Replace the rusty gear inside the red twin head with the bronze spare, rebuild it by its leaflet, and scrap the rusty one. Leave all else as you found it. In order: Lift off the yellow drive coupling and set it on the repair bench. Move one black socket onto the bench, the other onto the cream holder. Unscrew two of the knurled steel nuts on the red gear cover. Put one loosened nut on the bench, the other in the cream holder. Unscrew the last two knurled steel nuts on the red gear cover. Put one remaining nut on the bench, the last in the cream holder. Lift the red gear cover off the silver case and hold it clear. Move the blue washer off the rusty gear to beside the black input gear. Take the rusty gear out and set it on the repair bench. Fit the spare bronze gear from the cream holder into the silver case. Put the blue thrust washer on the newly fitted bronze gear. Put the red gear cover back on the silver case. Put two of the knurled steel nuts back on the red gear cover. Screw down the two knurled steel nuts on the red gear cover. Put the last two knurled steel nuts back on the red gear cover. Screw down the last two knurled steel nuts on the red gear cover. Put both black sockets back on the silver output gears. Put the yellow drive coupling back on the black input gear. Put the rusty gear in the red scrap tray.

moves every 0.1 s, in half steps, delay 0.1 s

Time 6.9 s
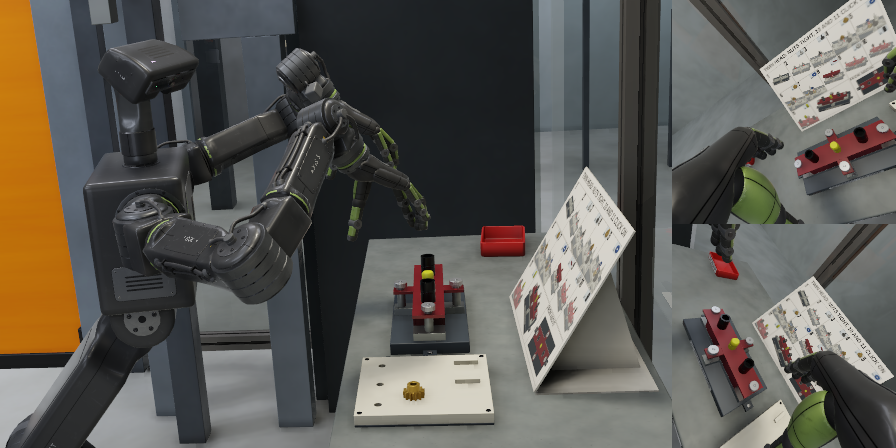C516 R518617627499600500592501539096t515488623i521606624m504606625r487607622l472604602e466604556 L514604682499600500400499495096t515512623i521394624m504394625r487393622l472396602e487586752

B526515443
B520512454
B513509468
B507505483
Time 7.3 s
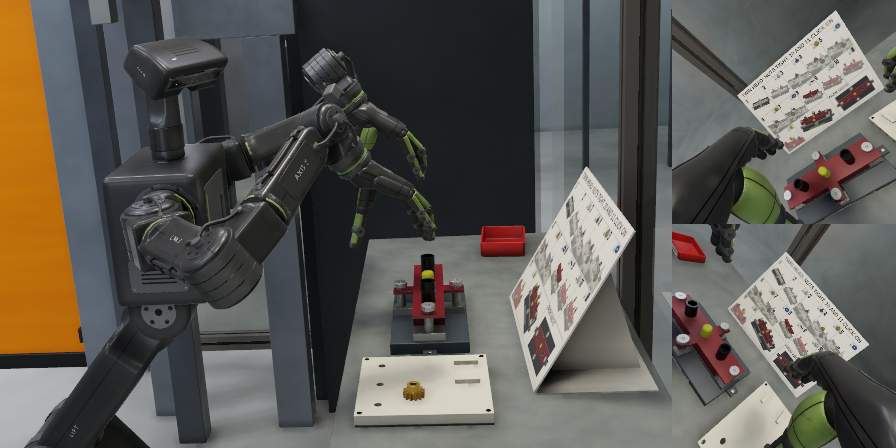C516 R519617617499600500597501526096t515488623i521606624m504606625r487607622l472604602e458604555 L523604673499600500400499509096t515512623i521394624m504394625r487393622l472396602e504586746

hold
hold
hold
hold
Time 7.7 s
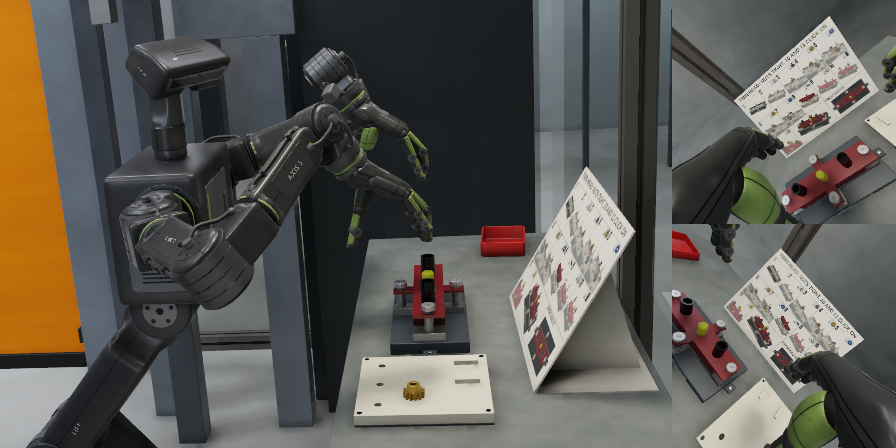C516 R518616616500600500597500524096t515488623i521606624m504606625r487607622l472604602e456604555 L522603672500600500401500511096t515512623i521394624m504394625r487393622l472396602e508586744

hold
hold
hold
hold
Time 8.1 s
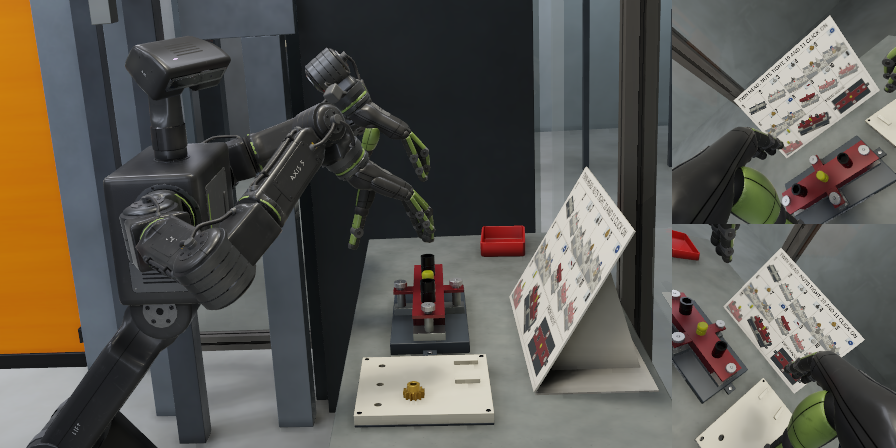C516 R519617616499600500597501524096t515488623i521606624m504606625r487607622l472604602e456604555 L523604672499600500401499511096t515512623i521394624m504394625r487393622l472396602e508586745

hold
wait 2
Ri501500500r500489501l500498501
Ri502500500m501500500r500458494l502476507
Ri502500500m502500500r502437467l506446496
